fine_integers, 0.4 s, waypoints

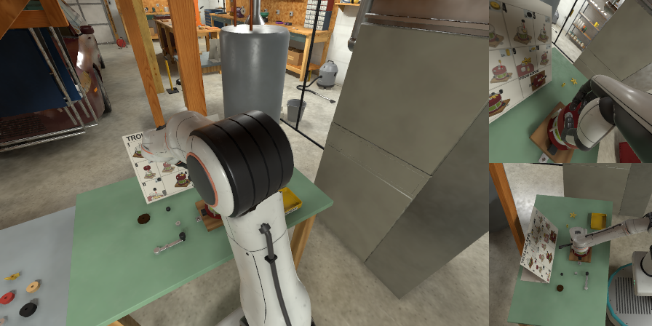R 581 -104 139, -1 -4 -100, 13 -99 4, 7, tips 24 46 155, 25 87 157, 9 61 105, -14 57 93, -31 56 84. Base. Camera 12 109 722, 64 -43 -63, -56 -83 0
58072,-10422,13868,30954,2011,-144,675,2378,4614,15501,2509,8719,15683,927,6120,10474,-1387,5660,9344,-3060,5567,8436,0,0,0

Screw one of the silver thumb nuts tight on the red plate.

58154,-10479,13795,28405,12594,291,606,2386,4688,15501,2491,8661,15664,922,6131,10474,-1391,5669,9348,-2968,5561,8394,-1,11,1
